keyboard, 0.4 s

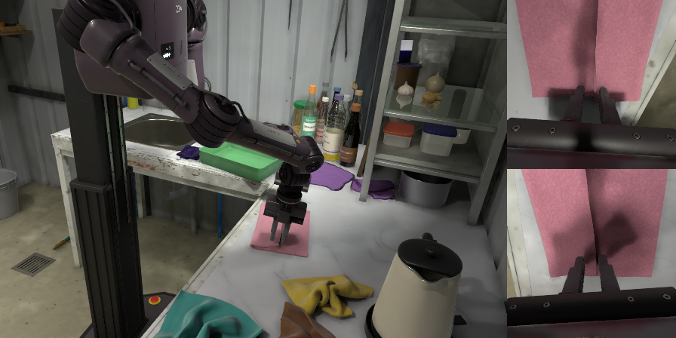R 102 645 942, -13 99 3, 97 14 -18, 20. L 139 648 1137, -14 99 2, -97 -14 18, 20. Camera 676, 2 42 91, 100 -5 0

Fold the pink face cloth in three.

R> d23 r7 s4 k1 l6 L> d22 r6 s10 k1 l5
